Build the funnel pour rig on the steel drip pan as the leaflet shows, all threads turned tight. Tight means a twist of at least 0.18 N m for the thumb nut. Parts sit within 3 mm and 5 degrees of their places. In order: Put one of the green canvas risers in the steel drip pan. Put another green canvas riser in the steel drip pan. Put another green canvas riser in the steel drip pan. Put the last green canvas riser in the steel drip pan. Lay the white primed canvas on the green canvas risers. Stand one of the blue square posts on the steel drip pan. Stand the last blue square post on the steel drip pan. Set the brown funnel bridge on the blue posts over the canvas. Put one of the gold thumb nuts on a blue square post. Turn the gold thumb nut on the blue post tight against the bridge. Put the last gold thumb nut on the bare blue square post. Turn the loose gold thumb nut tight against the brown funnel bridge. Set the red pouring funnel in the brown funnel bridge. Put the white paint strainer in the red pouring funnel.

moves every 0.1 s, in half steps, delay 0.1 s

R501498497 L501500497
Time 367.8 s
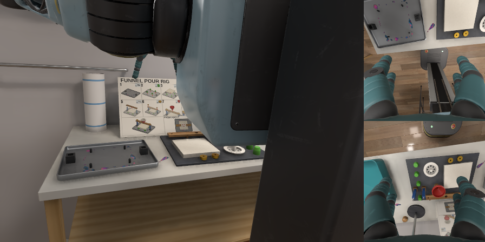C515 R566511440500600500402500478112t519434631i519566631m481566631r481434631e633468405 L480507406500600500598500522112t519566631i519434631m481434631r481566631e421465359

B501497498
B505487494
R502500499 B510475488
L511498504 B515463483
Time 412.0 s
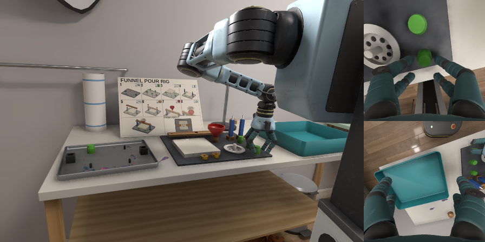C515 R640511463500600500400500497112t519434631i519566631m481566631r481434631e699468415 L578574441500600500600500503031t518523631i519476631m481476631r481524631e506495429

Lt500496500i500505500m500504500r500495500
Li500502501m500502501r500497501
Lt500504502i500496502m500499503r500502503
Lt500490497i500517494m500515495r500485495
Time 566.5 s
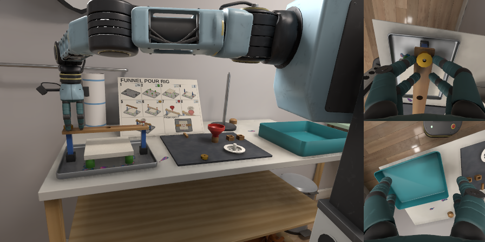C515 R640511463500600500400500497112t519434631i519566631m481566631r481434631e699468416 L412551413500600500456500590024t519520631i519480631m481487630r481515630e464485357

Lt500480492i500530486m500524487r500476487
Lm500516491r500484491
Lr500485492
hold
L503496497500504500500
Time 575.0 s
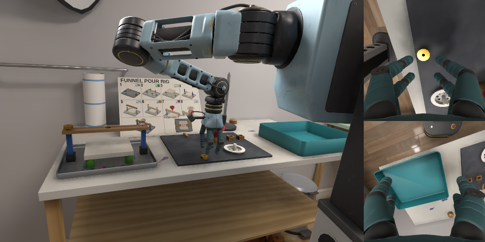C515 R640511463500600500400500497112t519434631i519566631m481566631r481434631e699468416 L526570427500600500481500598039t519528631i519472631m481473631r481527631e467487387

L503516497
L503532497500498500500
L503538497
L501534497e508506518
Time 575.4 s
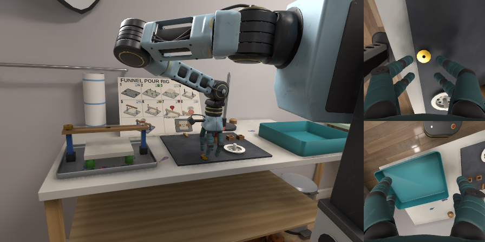C515 R640511463500600500400500497112t519434631i519566631m481566631r481434631e699468416 L527574426500600500480500598039t519528631i519472631m481473631r481527631e467488389

L501522497500500500500e504500514
hold
hold
hold
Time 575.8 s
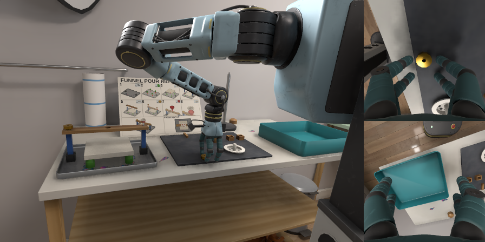C515 R640511463500600500400500497112t519434631i519566631m481566631r481434631e699468416 L527577426500600500480500598039t519528631i519472631m481473631r481527631e468488391

hold
Lt500488500i500512500m500512500r500488500
hold
Lt500494500i500506500m500505500r500495500
Lt500496498i500506498m500506498r500494498
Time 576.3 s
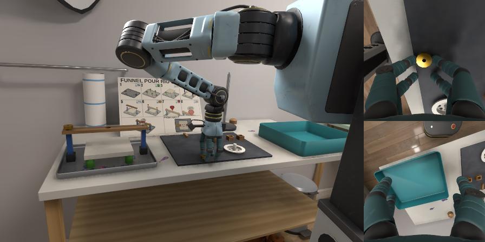C515 R640511463500600500400500497112t519434631i519566631m481566631r481434631e699468416 L527577426500600500480500598023t519519632i519480632m481482631r481518631e468488391

Lt500494497i500511496m500508496r500491496
Lt500491496i500513495m500511495r500488495
Lt500492497m500508497
Lt500492497i500514495m500506498r500494498
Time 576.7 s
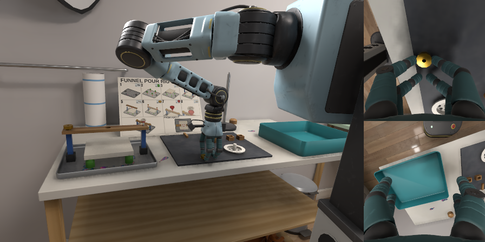C515 R640511463500600500400500497112t519434631i519566631m481566631r481434631e699468416 L527577426500600500480500598021t519518630i519481631m481491627r481508627e468488391

Lt500492498m500503500
hold
hold
L497474499500498500500
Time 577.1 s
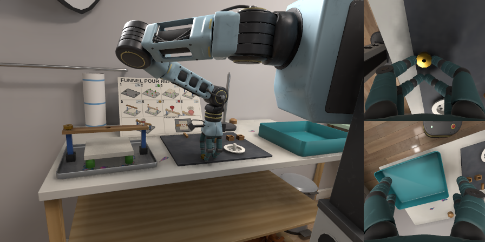C515 R640511463500600500400500497112t519434631i519566631m481566631r481434631e699468416 L527577426500600500480500598021t519518631i519481631m481493627r481507627e468488391

L489446500500492500500
L466420508500474500500
L441408515500456500500
L416416522500436500500
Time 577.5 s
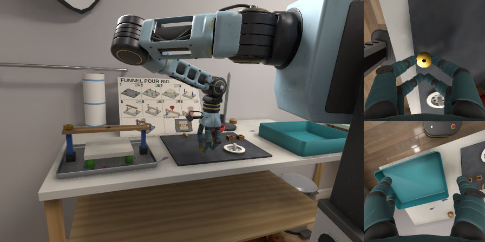C515 R640511463500600500400500497112t519434631i519566631m481566631r481434631e699468416 L522565428500600500467500594021t519518631i519481631m481493627r481507627e465486382

L399432525500426500500
L389450527498420501500
L387458526498418501500
L387460526498416501500
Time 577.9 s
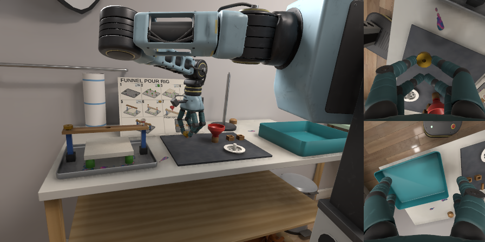C515 R640511463500600500400500497112t519434631i519566631m481566631r481434631e699468416 L503555433501600500428501569021t519518631i519481631m481493627r481507627e463485369

L384462525501416502500
L383462523501416502500
L383462521501418502500
L385462518499418503500
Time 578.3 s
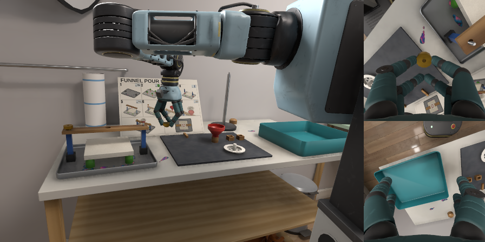C515 R640511463500600500400500497112t519434631i519566631m481566631r481434631e699468416 L480548438501600500402501519021t519518631i519481631m481493627r481507627e463485363

L389464516499422503500
L409468512501434502500
L432476508501450502500
L462486504501470502500
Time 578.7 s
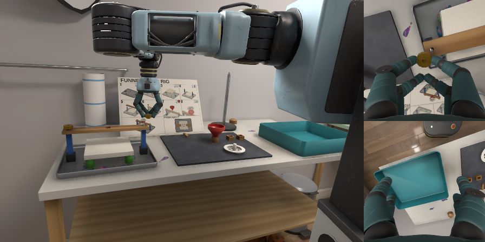C515 R640511463500600500400500497112t519434631i519566631m481566631r481434631e699468416 L465543440501600500401501483021t519518631i519481631m481493627r481507627e463484363

L483492501
hold
hold
hold
hold
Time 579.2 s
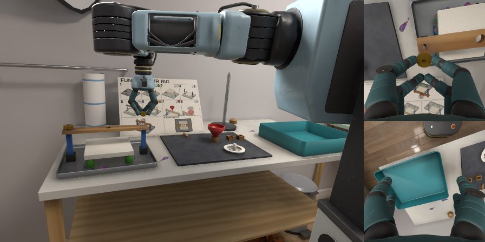C515 R640511463500600500400500497112t519434631i519566631m481566631r481434631e699468416 L463542440500600500403500478021t519518631i519481631m481493627r481507627e463484363

hold
L504498498
hold
hold
L503498497
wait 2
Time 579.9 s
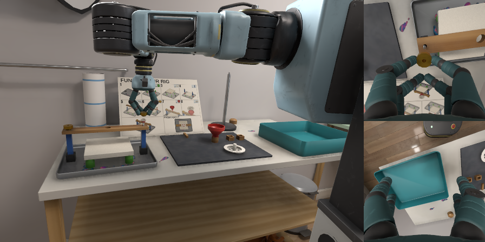C515 R640511463500600500400500497112t519434631i519566631m481566631r481434631e699468416 L463542440500600500403500478021t519518631i519481631m481493627r481507627e463484363

L502506486
L503516477
L504520479
L503520488
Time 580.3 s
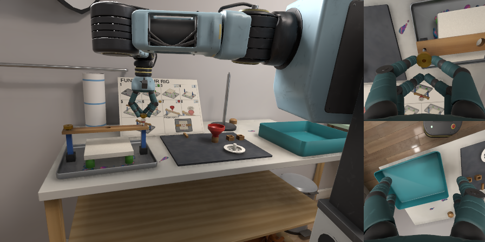C515 R640511463500600500400500497112t519434631i519566631m481566631r481434631e699468416 L463545437500600500403500478021t519518631i519481631m481493627r481507627e464485361

L502516495
L502514499
L502512499
L502514499
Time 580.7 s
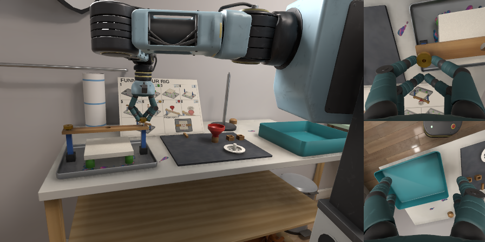C515 R640511463500600500400500497112t519434631i519566631m481566631r481434631e699468416 L463548437500600500403500478021t519518631i519481631m481493627r481507627e463485361

L501514497
L501514497
hold
hold
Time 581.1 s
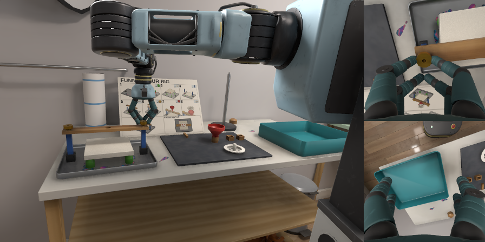C515 R640511463500600500400500497112t519434631i519566631m481566631r481434631e699468416 L463550437500600500403500478021t519518631i519481631m481493627r481507627e463485361

hold
hold
L506500499500526500500
L511500500500556500500
L516500497500592500500
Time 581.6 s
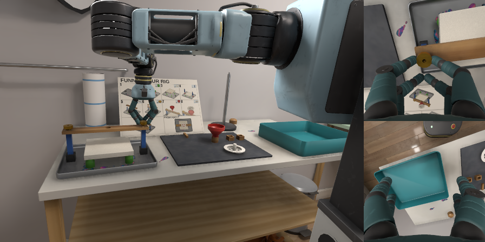C515 R640511463500600500400500497112t519434631i519566631m481566631r481434631e699468416 L464550437500600500401500486021t519518631i519481631m481493627r481507627e463485361

L519500494500616500500
L521500488500632500500
L520500487500638500500
L516500482500640500500
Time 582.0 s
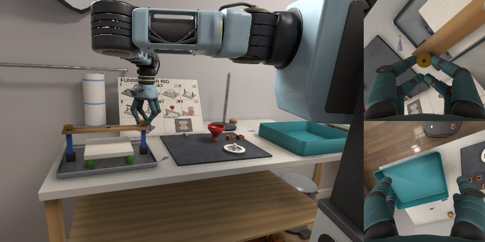C515 R640511463500600500400500497112t519434631i519566631m481566631r481434631e699468416 L467550437500600500415500553021t519518631i519481631m481493627r481507627e464484361

L513500481502640499500e504504483
L510500478502638499500e504506479
L505500476500638500500e506508478
L500500476500638500500
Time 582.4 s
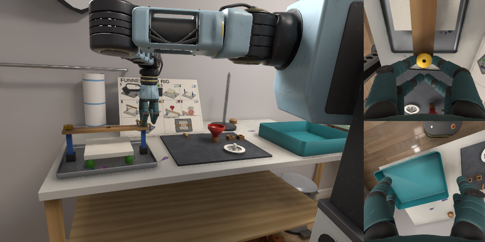C515 R640511463500600500400500497112t519434631i519566631m481566631r481434631e699468416 L469550433500600500485500599021t519518631i519481631m481493627r481507627e464485357

L496500476500638500500
L490500478500638500500
L487500480500638500500
L483500486500638500500e504502489
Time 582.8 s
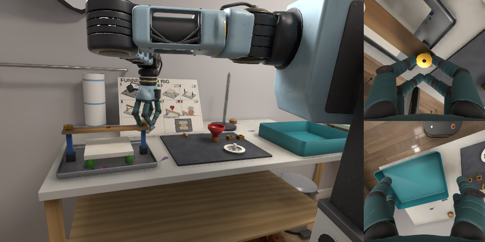C515 R640511463500600500400500497112t519434631i519566631m481566631r481434631e699468416 L468550430500600500565500576021t519518631i519481631m481493627r481507627e465484353

L482500488500638500500e501502493
L480500494500638500500e501504497
L479500496500640500500e499498503
L479500503500640500500e499500507
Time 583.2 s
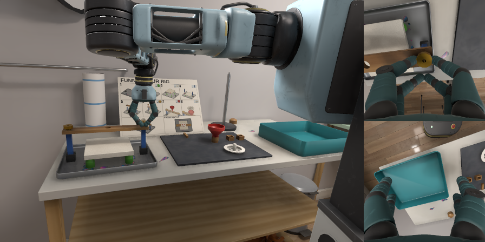C515 R640511463500600500400500497112t519434631i519566631m481566631r481434631e699468416 L465550428500600500600500502021t519518631i519481631m481493627r481507627e465485352

L481500506500638500500e499500512
L483500512501638502500e496500517
L487500515501634502500e497502519
L490500513501618502500
